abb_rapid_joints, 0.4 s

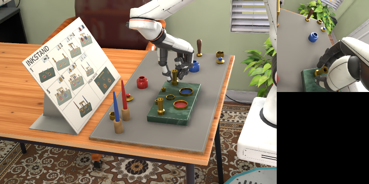R joints -11 10 111 -58 104 108, 470 -32 820, 0 1 -100, -53 -85 -1, 21, tips 21 45 177, 34 88 178, 9 88 178, -14 58 91, -31 56 84. Torso joints 322. Camera -6 1199 1513, 40 -77 -50, -91 -41 -8
MoveAbsJ [-10.8,9.7,111.3,-58.2,104.3,108.0], vmax, fine, tool0;
g_MoveTo 21.1;
Set_thumb [21.3,45.4,177.0];
Set_index [33.7,87.9,178.0];
Set_middle [8.9,87.6,178.1];
Set_ring [-14.1,57.5,90.8];
Set_little [-30.7,56.0,83.8];
Set_torso [322.5];

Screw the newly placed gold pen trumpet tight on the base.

MoveAbsJ [-14.1,-7.2,130.3,-62.9,73.5,88.9], vmax, fine, tool0;
g_MoveTo 21.2;
Set_thumb [21.5,45.0,177.2];
Set_index [33.8,88.5,178.3];
Set_middle [8.9,87.7,177.3];
Set_ring [-14.1,57.5,93.8];
Set_little [-29.9,55.9,84.6];
